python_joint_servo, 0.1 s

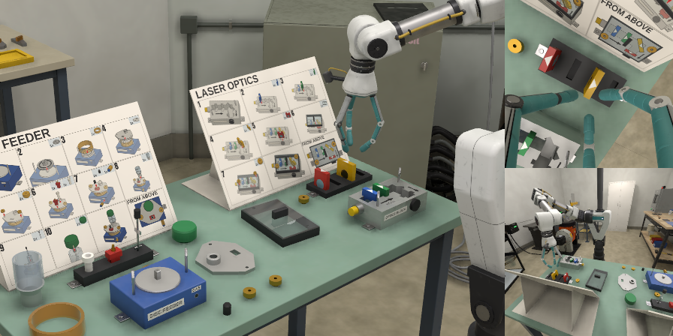R joints 132 34 -127 109 113 -68 148, 595 -156 108, 5 1 -100, 5 -100 0, 33, tips 0 -23 199, 20 11 200, -20 12 199. Torso joints 289. Base. Camera -775 1225 946, 72 -56 -42, -61 -79 1
arm.servo_j([2.300, 0.598, -2.211, 1.895, 1.968, -1.181, 2.580])
arm.gripper.move(0.033)
arm.move_thumb(0.000, -0.023, 0.199)
arm.move_index(0.020, 0.011, 0.200)
arm.move_middle(-0.020, 0.012, 0.199)
torso.move(0.289)
base.move(0.000, 0.000, 0.000)

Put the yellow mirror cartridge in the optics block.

arm.servo_j([2.226, 0.564, -2.202, 1.786, 1.992, -1.204, 2.502])
arm.gripper.move(0.034)
arm.move_thumb(0.000, -0.024, 0.199)
